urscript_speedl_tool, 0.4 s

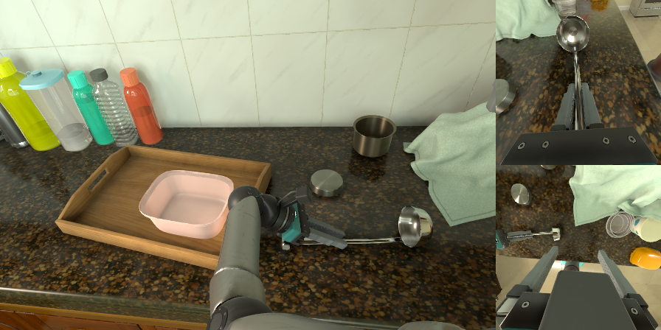R 399 295 430, 0 100 0, 99 0 -14, 80. L 136 588 409, 82 58 -1, -1 0 -100, 14. Camera 609, -7 66 75, 99 10 0

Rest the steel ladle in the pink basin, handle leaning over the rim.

speedl(in_tool([0.000, 0.000, 0.000, 0.00, 0.00, 0.00]), a=5) # right
rq_move(0) # right
speedl(in_tool([0.077, -0.001, -0.071, 0.00, 0.00, 0.00]), a=5) # left
rq_move(231) # left
